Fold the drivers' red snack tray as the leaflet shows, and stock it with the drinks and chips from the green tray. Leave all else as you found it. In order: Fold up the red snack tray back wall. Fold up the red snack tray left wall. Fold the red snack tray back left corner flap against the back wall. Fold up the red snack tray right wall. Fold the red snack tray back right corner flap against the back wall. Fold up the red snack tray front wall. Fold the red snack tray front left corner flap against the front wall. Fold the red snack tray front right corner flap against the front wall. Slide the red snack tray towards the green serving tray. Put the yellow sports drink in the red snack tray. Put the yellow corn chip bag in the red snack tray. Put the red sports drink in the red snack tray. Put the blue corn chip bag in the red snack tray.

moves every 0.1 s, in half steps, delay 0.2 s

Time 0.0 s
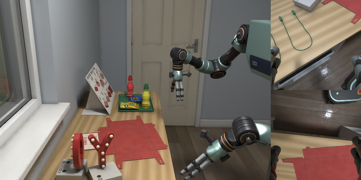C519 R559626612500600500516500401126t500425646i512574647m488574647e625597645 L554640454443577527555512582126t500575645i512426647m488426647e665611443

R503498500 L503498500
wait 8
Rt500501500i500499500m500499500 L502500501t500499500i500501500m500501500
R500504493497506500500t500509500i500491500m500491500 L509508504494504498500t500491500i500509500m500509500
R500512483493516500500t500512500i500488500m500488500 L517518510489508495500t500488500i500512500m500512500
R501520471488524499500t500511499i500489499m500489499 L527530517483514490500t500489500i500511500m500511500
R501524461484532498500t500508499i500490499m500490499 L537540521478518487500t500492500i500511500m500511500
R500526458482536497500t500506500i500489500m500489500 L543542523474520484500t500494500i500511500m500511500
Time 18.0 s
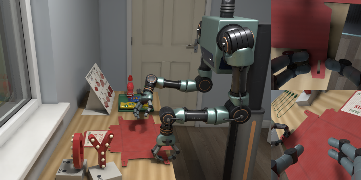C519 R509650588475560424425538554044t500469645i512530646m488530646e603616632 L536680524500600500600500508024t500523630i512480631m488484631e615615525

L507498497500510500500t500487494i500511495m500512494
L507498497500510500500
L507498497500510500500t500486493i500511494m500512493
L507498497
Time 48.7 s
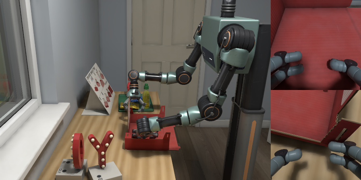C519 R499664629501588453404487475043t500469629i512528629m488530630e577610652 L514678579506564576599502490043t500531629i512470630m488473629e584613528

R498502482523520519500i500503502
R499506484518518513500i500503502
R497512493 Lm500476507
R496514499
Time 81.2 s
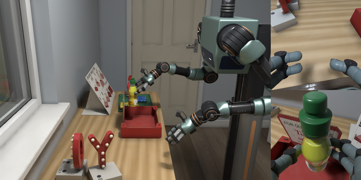C519 R498629630424556466459500591046t500468645i512532647m488531647e619610663 L538649521425565513520504598044t500531629i512470630m488470631e659593509

B479492530
B467487548
B459484559
B455482566
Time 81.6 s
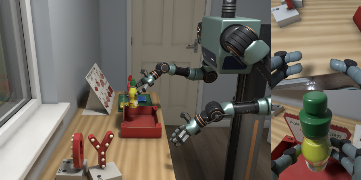C519 R499629625427556462454500589046t500468645i512532647m488531647e620610664 L545650518425566509514503599044t500531629i512470630m488470631e665593512

B457483563
B462485556
B473489541
B486494521
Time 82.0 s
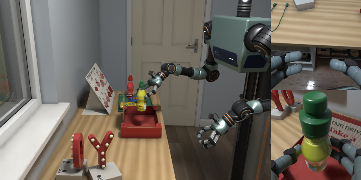C519 R513628609435555448437500578046t500468645i512532647m488531647e622610671 L579649514424565494495504600044t500531629i512470630m488470631e698593532

hold
hold
hold
hold
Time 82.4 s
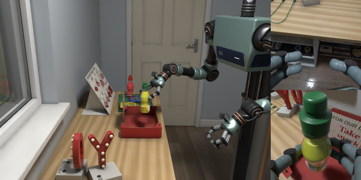C519 R515629607437555445435500576046t500468645i512532647m488531647e622610673 L584649514425565491491504600044t500531629i512470630m488470631e703593537

hold
hold
hold
hold
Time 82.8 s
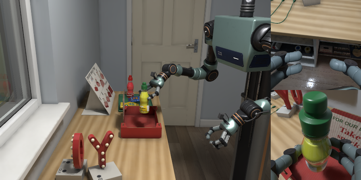C519 R515629607437556446435500576046t500468645i512532647m488531647e622610673 L584649514425565491491504600044t500531629i512470630m488470631e703593536

R486502482
R469506464
R447510440500502500500
R436516425
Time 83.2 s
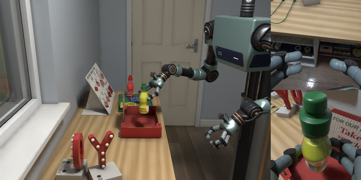C519 R512630604437555445435500576046t500468645i512532647m488531647e620612666 L584649514425565491491504600044t500531629i512470630m488470631e703593536

R440528428
R458544448
R479564475
R495572494
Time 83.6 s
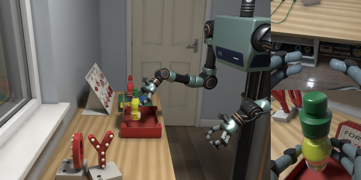C519 R500636590437556446435500576046t500468645i512532647m488531647e612616644 L584649513425566491491503600044t500531629i512470630m488470631e703593536

R505576503
R505572503
R503554502
R502530501
